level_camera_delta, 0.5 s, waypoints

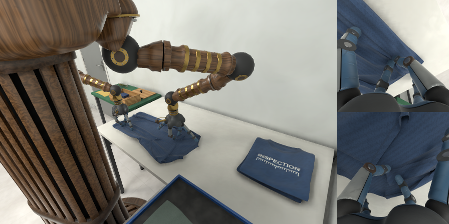R 2 663 911, 5 100 6, 57 -8 82, 25, tips 0 -22 179, 147 0 157, 0 22 179, -146 0 158. L -410 670 1124, 0 100 0, -70 0 -71, 0, tips 0 11 181, 115 0 177, 0 -6 182, -116 0 177. Base. Camera 694, -4 47 88, 100 8 0

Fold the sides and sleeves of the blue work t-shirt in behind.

R500511500498500502501i499500501m500501501r499500500 L500502500499499500500t500470480i501500500m500540471r500500500 B500500500
